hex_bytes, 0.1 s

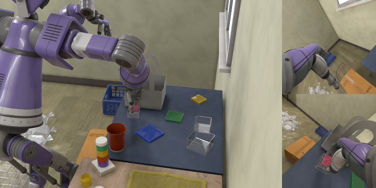R -40 908 1352, 0 100 1, 8 -1 100, 36, tips 14 19 124, 24 70 125, 6 70 125, -10 43 56. L -197 711 1700, 0 100 0, -46 0 -89, 96, tips 15 12 123, 21 -106 124, 4 -106 125, -13 -107 122. Camera 958, 0 53 85, 100 0 0

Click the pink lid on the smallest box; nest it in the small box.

800800800800800800C727ED77F84780B84981C80084381D800800800800800800800800800000800800800800800800800800800800800800
